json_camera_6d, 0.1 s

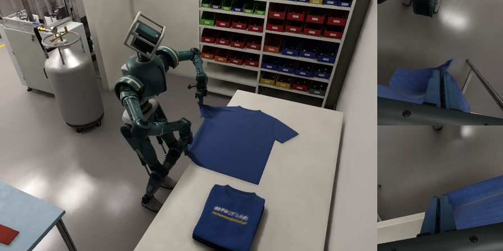R -18 153 1895, 3 77 64, 44 -58 68, 4. L 90 -159 2230, 2 79 62, 40 -57 72, 4. Base. Camera 2156, -3 -78 -63
{"right": {"position": [-0.018, 0.153, 1.895], "rotation": [-0.898, -0.264, 0.352, 0.439, -0.583, 0.683], "gripper": 0.004}, "left": {"position": [0.090, -0.159, 2.230], "rotation": [-0.916, -0.233, 0.327, 0.401, -0.572, 0.716], "gripper": 0.004}, "base": [0.000, 0.000, 0.000]}

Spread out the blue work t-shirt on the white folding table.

{"right": {"position": [-0.017, 0.151, 1.891], "rotation": [-0.870, -0.301, 0.391, 0.491, -0.600, 0.631], "gripper": 0.002}, "left": {"position": [0.094, -0.166, 2.223], "rotation": [-0.938, -0.199, 0.282, 0.345, -0.556, 0.756], "gripper": 0.002}, "base": [0.000, 0.000, 0.000]}
